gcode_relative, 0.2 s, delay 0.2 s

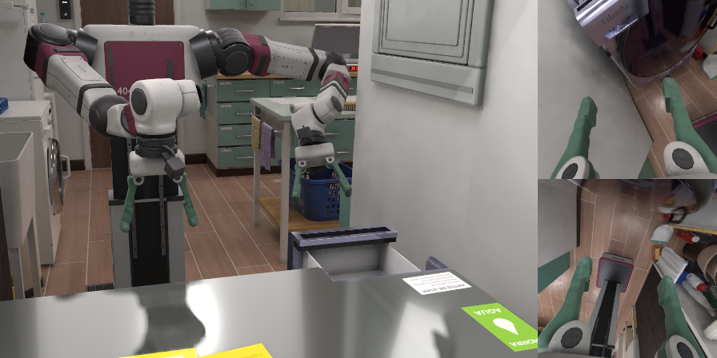R 547 -19 1020, 0 0 -100, 0 -100 0, 100. L 362 351 989, 77 -10 -63, -25 -96 -15, 100. Camera 1504 -97 1362, -93 27 -27, 27 96 1

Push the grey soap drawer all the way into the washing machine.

T1 G91 G1 X-0.5 Y-0.4 Z-5.4
T2 G91 G1 X0.1 Y0.5 Z-5.2
